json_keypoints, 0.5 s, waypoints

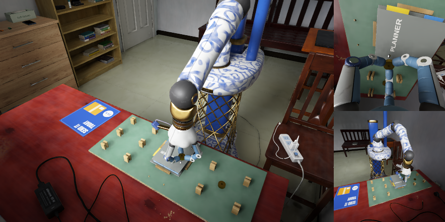R 618 115 820, 0 1 -100, -92 39 0, 18, tips 0 -18 131, 14 8 132, -15 8 131. Base. Camera 1037 323 1377, -67 -42 -61, -52 86 -2
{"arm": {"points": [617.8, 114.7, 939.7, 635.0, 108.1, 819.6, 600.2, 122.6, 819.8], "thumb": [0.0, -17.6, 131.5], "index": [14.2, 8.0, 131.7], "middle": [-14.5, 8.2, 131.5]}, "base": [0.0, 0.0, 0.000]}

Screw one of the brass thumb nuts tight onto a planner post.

{"arm": {"points": [617.8, 111.8, 920.2, 628.4, 108.1, 800.1, 607.0, 117.1, 800.2], "thumb": [0.0, -11.1, 127.7], "index": [4.3, 2.6, 124.9], "middle": [-4.5, 2.9, 124.9]}, "base": [0.8, 0.6, 0.000]}
